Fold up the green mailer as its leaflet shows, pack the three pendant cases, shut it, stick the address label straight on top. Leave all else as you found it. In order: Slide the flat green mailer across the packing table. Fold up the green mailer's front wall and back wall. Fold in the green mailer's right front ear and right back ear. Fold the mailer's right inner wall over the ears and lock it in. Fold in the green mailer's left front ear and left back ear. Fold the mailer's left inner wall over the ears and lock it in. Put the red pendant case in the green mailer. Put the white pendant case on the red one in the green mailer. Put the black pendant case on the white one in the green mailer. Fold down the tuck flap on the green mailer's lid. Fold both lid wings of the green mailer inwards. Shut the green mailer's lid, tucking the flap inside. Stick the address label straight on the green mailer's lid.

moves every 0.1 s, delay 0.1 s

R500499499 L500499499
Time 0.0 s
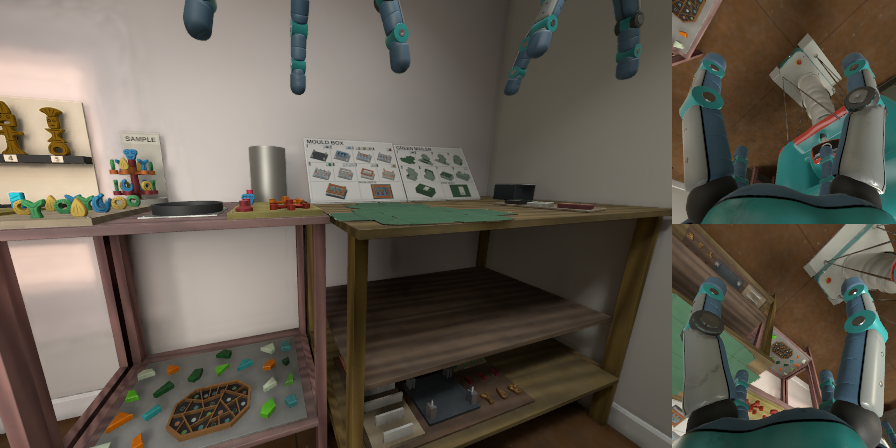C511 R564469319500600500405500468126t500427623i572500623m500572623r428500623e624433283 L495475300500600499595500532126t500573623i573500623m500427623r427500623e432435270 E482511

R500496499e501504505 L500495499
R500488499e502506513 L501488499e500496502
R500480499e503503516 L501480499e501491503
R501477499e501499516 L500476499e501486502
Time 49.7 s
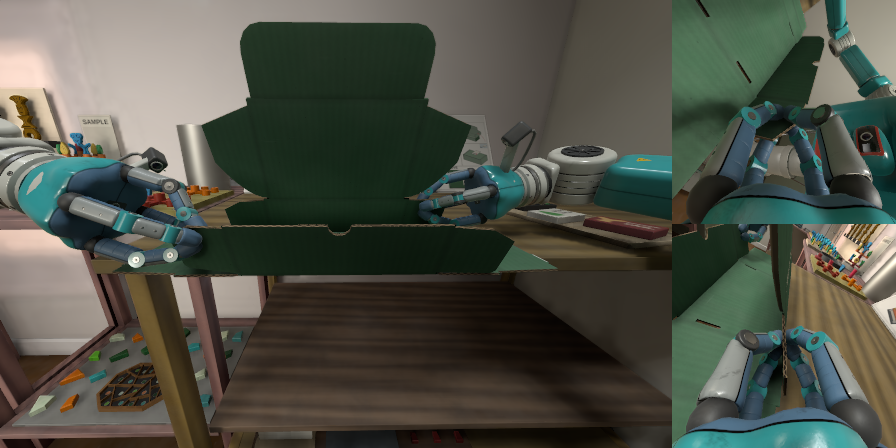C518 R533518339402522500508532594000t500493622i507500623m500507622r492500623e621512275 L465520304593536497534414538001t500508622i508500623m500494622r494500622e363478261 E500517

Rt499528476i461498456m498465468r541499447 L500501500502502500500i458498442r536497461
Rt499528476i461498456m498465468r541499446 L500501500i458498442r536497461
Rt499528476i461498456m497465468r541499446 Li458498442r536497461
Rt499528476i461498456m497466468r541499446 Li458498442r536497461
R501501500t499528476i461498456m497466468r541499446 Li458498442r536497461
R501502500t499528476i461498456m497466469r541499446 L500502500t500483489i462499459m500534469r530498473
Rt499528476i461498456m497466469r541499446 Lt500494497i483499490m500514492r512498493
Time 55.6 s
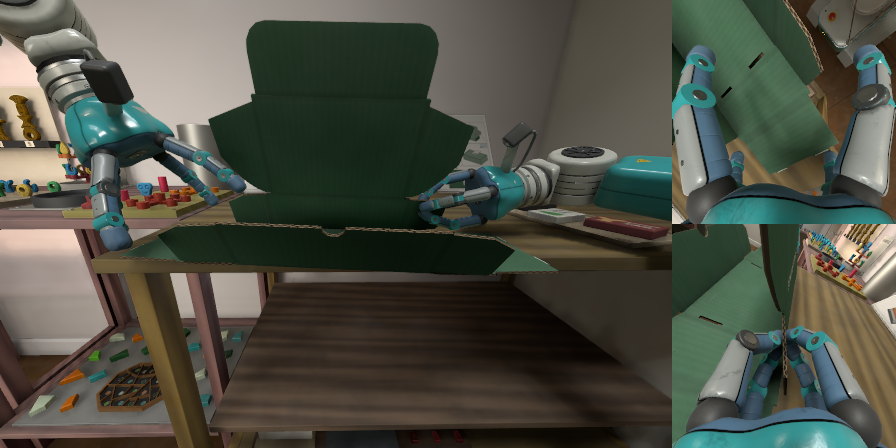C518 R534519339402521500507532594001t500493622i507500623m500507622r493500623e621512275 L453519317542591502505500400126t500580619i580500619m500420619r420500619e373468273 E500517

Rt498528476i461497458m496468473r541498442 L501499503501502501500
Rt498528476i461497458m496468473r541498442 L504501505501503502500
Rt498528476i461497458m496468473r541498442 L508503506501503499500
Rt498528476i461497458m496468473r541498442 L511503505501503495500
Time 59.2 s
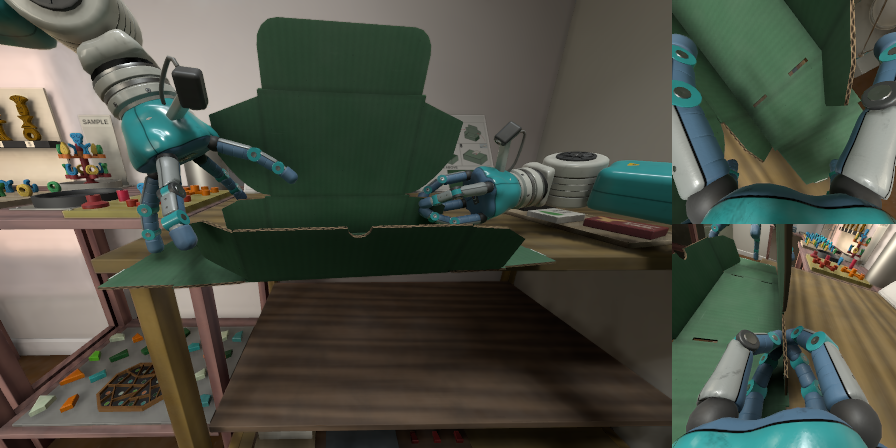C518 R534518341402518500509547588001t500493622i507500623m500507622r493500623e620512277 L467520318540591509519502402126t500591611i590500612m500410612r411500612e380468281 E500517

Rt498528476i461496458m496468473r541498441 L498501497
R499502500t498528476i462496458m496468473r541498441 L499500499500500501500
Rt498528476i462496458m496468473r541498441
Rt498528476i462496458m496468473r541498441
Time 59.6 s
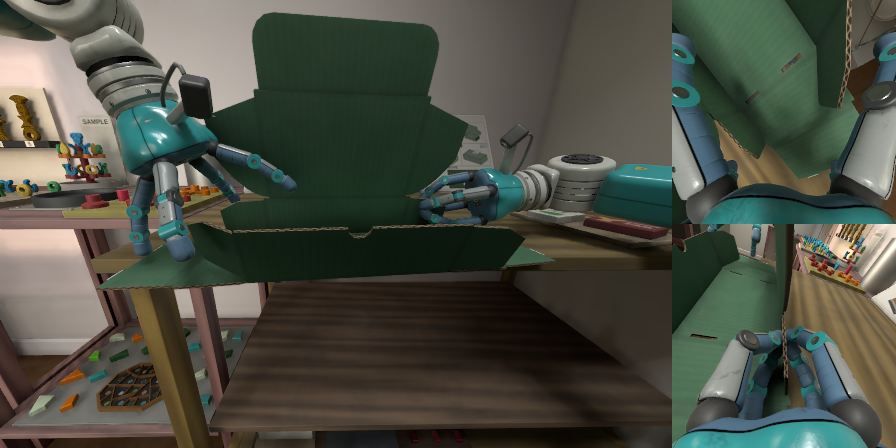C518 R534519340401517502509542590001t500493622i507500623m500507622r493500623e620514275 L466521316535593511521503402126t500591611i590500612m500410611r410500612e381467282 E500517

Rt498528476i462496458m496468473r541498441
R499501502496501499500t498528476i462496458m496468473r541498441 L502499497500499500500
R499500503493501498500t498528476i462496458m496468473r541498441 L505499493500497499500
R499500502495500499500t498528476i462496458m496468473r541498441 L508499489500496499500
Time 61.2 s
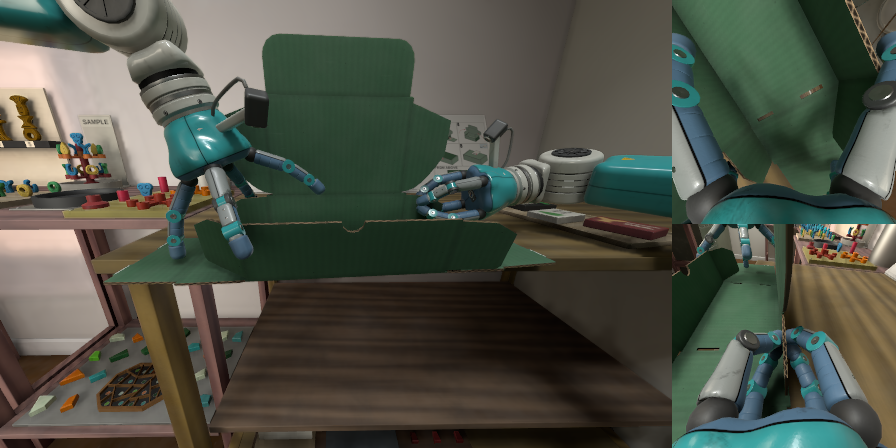C518 R534518343402520500513563577001t500493622i507500623m500507622r493500623e620509278 L474522320534593512529502404126t500592610i590500612m500410611r410500612e388468288 E500517

R499500502493501499500t498528477i462496459m495468474r541498442 L500501508499504502500t500498502
Rt498527477i462496458m495468474r541498441 L500501504t500497503
Rt498527478i462496458m495468474r541498441
Rt498527477i462496458m495468474r541498441 Lt500496504
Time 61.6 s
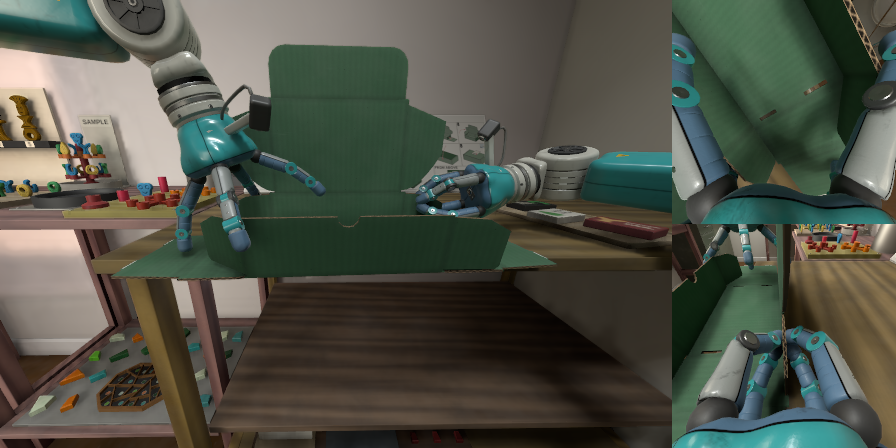C518 R534518344402521500515568572001t500493622i507500623m500507622r493500623e619507279 L474522323533594508524500403126t500593609i590500612m500410611r410500612e390469289 E500517

Rt498528477i462496459m495468474r541498442 Lt500496503
Rt498527477i462496459m495468474r541498442 Lt500496503
Rt498527477i462496458m495468474r541498441 Lt500496503
R499500497499501500500t498527477i462496458m495469474r541498441 L501502501501502498500t500496503
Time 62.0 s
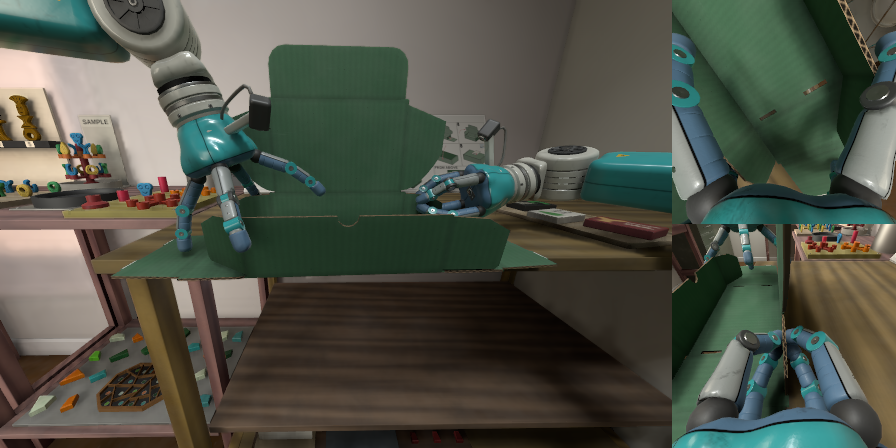C518 R534518344402521500515568572001t500493622i507500623m500507622r493500623e619507279 L474522323533594508524500403126t500591611i590500612m500410611r410500612e390469289 E500517

R500500495499503500500t498527477i462496458m495469474r541498441 L502505501502506494500m500499500
R500500495t498527478i462496458m495468474r541498441 L501505501502505495500
R500500496500501500500t498526479i462496459m495468474r540498441 L500502500501502498500t500497501
Rt498526479i462496459m495468474r540498441
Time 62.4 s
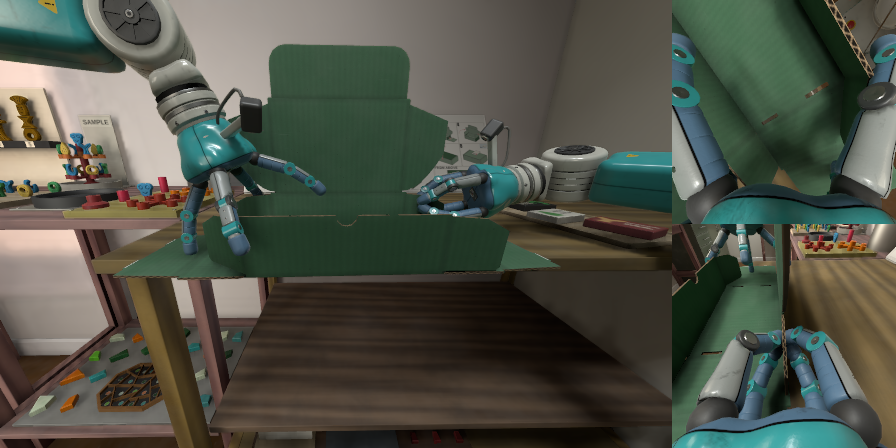C518 R534518343402521503517569571001t500493622i507500623m500508622r493500623e621508278 L474523323539592507519500402126t500589613i590500612m500409611r409500611e389471288 E500517

Rt498527478i462496459m495468474r540498442 Lt500499500m500501500
Rt498525480i463498462m498471477r541499450
Rt499512493i480498487m498485492r524498481 Lt500501500
Rt500499500i500500501m500500501r499500500
Rt500498500i502500500m500502500r498500500 Lt500501500
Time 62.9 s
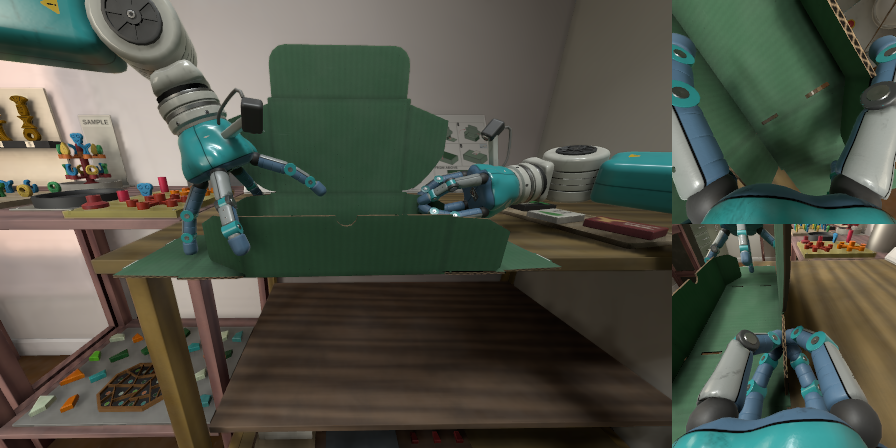C518 R534518343402521503517568571001t500493622i507500623m500508623r493500623e621508278 L474523323538592507519500402126t500588612i590500612m500410612r409500611e389471288 E500517

Rt500498499i502500499m500503499r497500499
R499500500t500498499i502500499m500503499r498500499
Rr498500500 Lt500499500
Ri502500500
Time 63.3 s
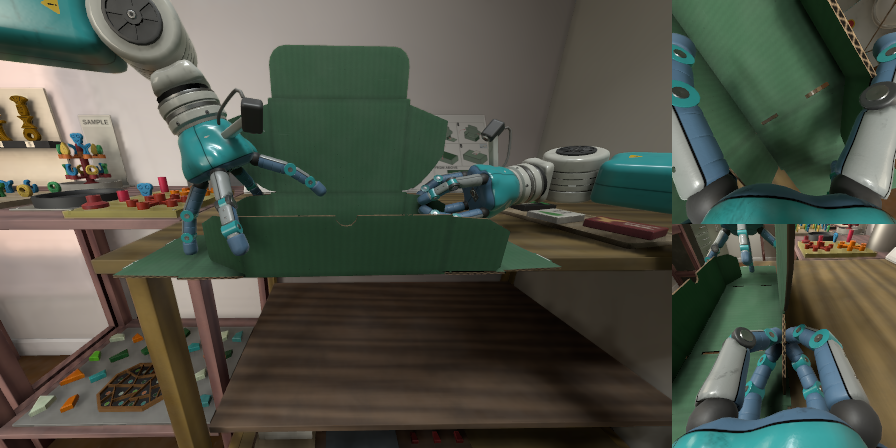C518 R535518343402521503517569571007t500489622i510500623m500510622r490500622e621508278 L474523323538592507519500402126t500590611i590500612m500410612r409500611e389471288 E500517

Rt500499500i502500499m500503500r498500500 Lt500500499
Rt500495501i507500500m500506501r494500501 Lt500501500
Rt500495501i508500500
Rt500496501i508500501 Lt500500501
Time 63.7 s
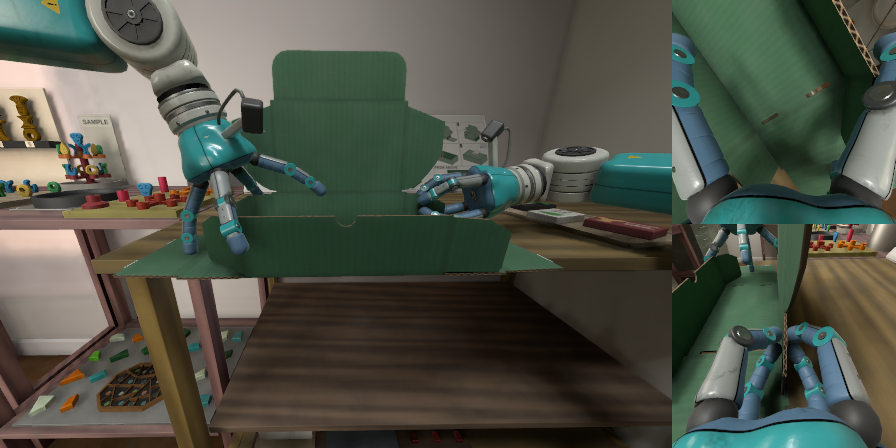C518 R534518343402521503517569571013t500487622i513500622m500514622r487500623e621508278 L474523323538592507519500402126t500591611i590500612m500410612r409500611e389471288 E500517

Rt500498500i503500501r498500500
R507497499500500496500t500495500i503500501m500504500r495500500 Lt500498501
R517494499500500491500t500498500i499500500m500501500r498500500
R524491498499500486500t500493500i505500500m500507500r493500500 Lt500498501
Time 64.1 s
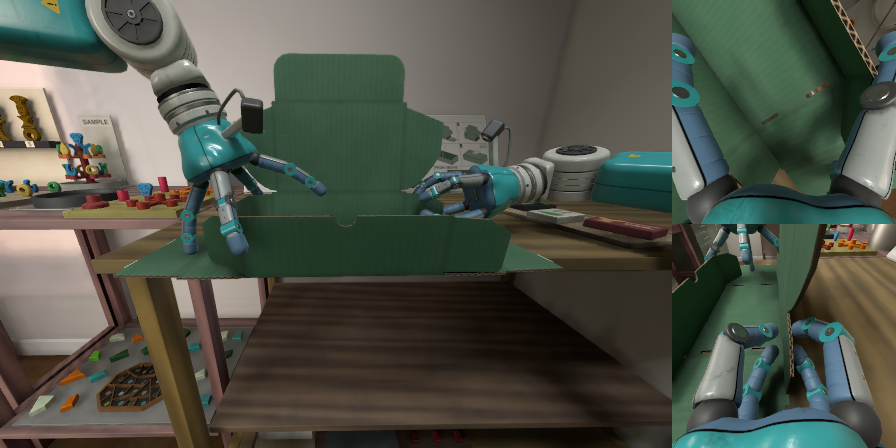C518 R535518343402522503517569571021t500483623i520500623m500517623r483500623e622507277 L474523323538592507518500402126t500592611i590500612m500410612r409500611e389471288 E500517

R526491496499499483500t500498500i501500500m500502500r498500500
R522494493500496482500t500493500i507500500m500507500r493500500
R515497489500494482500t500499500i502500500m500502500r498500500
R508499486499492482500t500494500i507500500m500507500r493500500 Lm500499500
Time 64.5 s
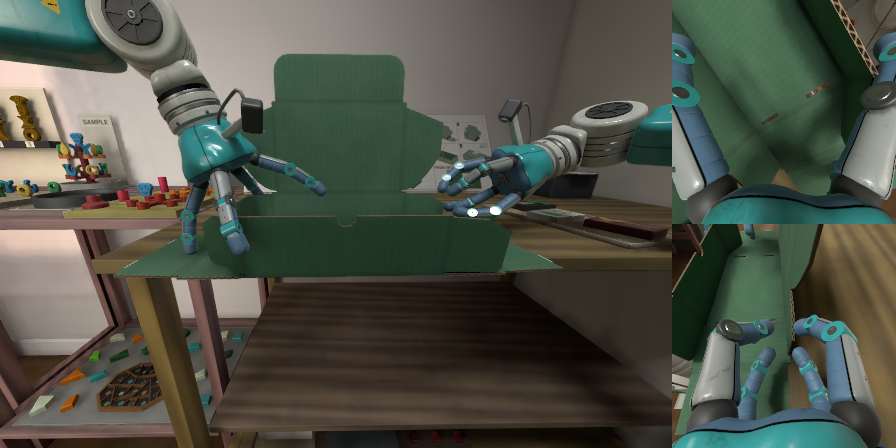C518 R546516341411545501532562571032t500477623i523500623m500522623r478500623e627495277 L474523323538592507519500402126t500590611i590500612m500410612r409500611e389471288 E500517

R505501484499491483500t500499500i502500500m500502500r498500500
R503502483500491483500t500494500i506500500m500507500r493500500
R503502484500491483500t500499500i501500500m500501500r498500500
R502501483500490483500t500493500i506500500m500506500r494500500
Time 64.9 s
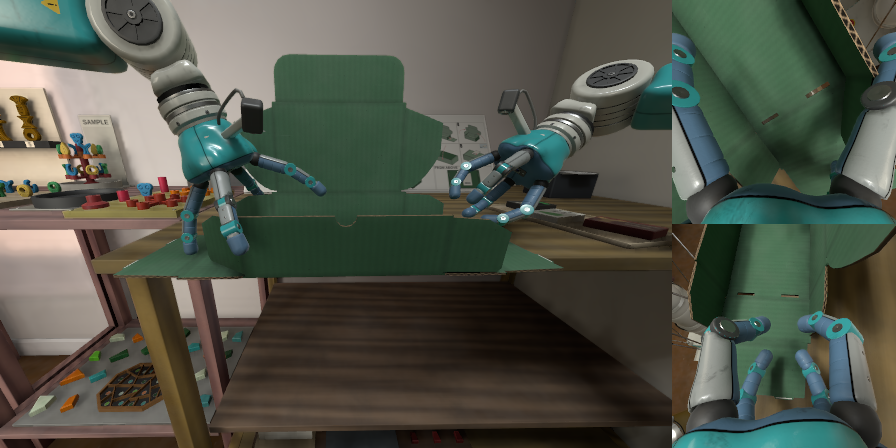C518 R549517334426567491539553575042t500473623i528500623m500528623r473500623e628486279 L474523323538592507519500402126t500590611i590500612m500408611r409500611e389471288 E500517

R502501483500491483500t500499500i502500500m500501500r499500500 Lm500502501
R503502483499491483500t500494500i507500500m500507500r494500500e495483506
R503502484499491484500t500499500i502500500m500502500r499500500 Lt500499501
R502502484500491484500t500494500i506500500m500507500r493500500 Lm500502500
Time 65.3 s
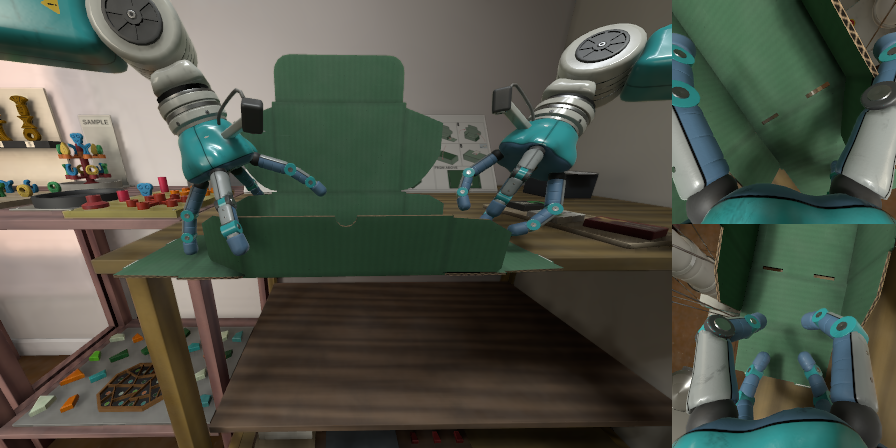C518 R551519327448583482540543581050t500468623i532500623m500532624r468500623e626479281 L474523323538592507519500402126t500590611i590500612m500409611r409500611e389471288 E500517

R502502483500491483500t500499500i501500500m500501500r499500500
R502502483499490483500t500492500i507500500m500507500r492500500
R502502483499491484500t500494500 Lm500498499
R502501486500493487500 Lm500497498
